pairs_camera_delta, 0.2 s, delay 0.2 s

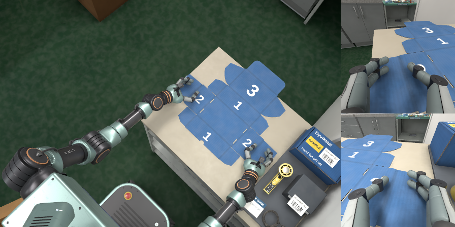R 393 157 1403, 44 -60 67, 87 47 -16, 39, tips 0 -29 145, 12 28 147, -12 28 147. L 102 -119 1484, 76 -30 58, 51 83 -22, 40, tips 0 29 146, 12 -28 147, -12 -28 147. Base. Camera 2234, 0 -28 -96

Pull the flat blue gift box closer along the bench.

R: position x=+0 y=+3 z=+8 rotation rx=+0.0 ry=+0.2 rz=+0.4 grip=+1 thumb thumb_x=+0 thumb_y=+0 thumb_z=+0 index index_x=+0 index_y=+0 index_z=+0 middle middle_x=+0 middle_y=+0 middle_z=+0 | L: position x=+0 y=+2 z=+8 rotation rx=-0.1 ry=+0.1 rz=+0.3 grip=+1 thumb thumb_x=+0 thumb_y=+0 thumb_z=+0 index index_x=+0 index_y=+0 index_z=+0 middle middle_x=+0 middle_y=+0 middle_z=+0
